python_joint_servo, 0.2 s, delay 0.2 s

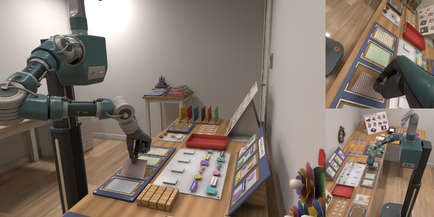R joints 23 63 -48 116 75 -60 -39, 376 -188 55, -4 -17 -99, 21 96 -17, 0, tips 15 37 124, 17 49 125, 6 44 67, -10 41 60, -21 41 54. Torso joints 776. Base. Camera 740 -919 420, -31 93 -21, 95 31 -4
arm.servo_j([0.398, 1.108, -0.838, 2.022, 1.307, -1.050, -0.688])
arm.gripper.move(0.000)
arm.move_thumb(0.015, 0.037, 0.124)
arm.move_index(0.017, 0.049, 0.125)
arm.move_middle(0.006, 0.044, 0.067)
arm.move_ring(-0.010, 0.041, 0.060)
arm.move_little(-0.021, 0.041, 0.054)
torso.move(0.776)
base.move(0.000, 0.000, 0.000)

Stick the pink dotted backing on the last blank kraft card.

arm.servo_j([0.390, 1.049, -0.865, 1.993, 1.246, -1.041, -0.670])
arm.move_thumb(0.016, 0.041, 0.123)
arm.move_index(0.017, 0.049, 0.124)
arm.move_middle(0.006, 0.044, 0.068)
arm.move_ring(-0.010, 0.041, 0.061)
arm.move_little(-0.021, 0.040, 0.055)
